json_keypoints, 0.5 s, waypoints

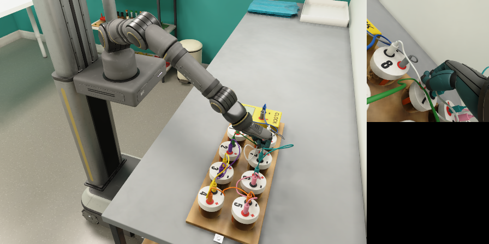R 668 -172 84, 16 0 -99, 99 -1 16, 0, tips 29 54 86, 17 35 52, 4 34 53. Base. Camera 691 -860 730, -30 71 -63, 92 38 -1
{"arm": {"points": [648.5, -171.7, 202.0, 657.7, -172.0, 81.9, 677.4, -172.1, 85.1], "thumb": [28.7, 54.5, 85.9], "index": [17.4, 35.1, 51.8], "middle": [4.3, 33.9, 53.1]}, "base": [0.0, 0.0, 0.000]}

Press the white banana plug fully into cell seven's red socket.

{"arm": {"points": [650.1, -171.2, 191.7, 657.1, -171.2, 71.5, 676.9, -171.3, 74.3], "thumb": [28.9, 55.2, 85.6], "index": [17.3, 34.8, 53.4], "middle": [4.6, 33.8, 54.1]}, "base": [0.1, 0.1, 0.000]}
